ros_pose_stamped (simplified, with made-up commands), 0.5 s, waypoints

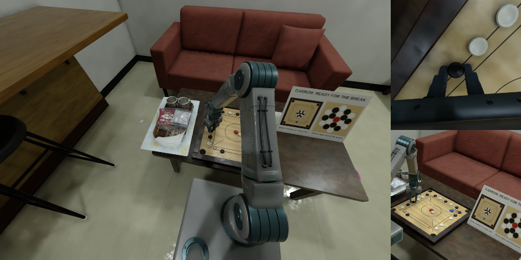R 542 181 511, 0 0 -100, 71 -71 0, 27. Base. Camera -6 167 1265, 56 13 -82, 23 -97 0
pose: {position: {x: 0.5421, y: 0.1812, z: 0.5106}, orientation: {x: 0.924, y: 0.383, z: -0.002, w: 0.001}}
gripper: {position: 0.0271}
base: {forward: 0.0000, left: 0.0000, turn_left: 0.000}

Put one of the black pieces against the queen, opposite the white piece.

pose: {position: {x: 0.5532, y: 0.1470, z: 0.5333}, orientation: {x: 0.924, y: 0.383, z: -0.002, w: 0.001}}
gripper: {position: 0.0231}
base: {forward: 0.0001, left: 0.0000, turn_left: 0.000}
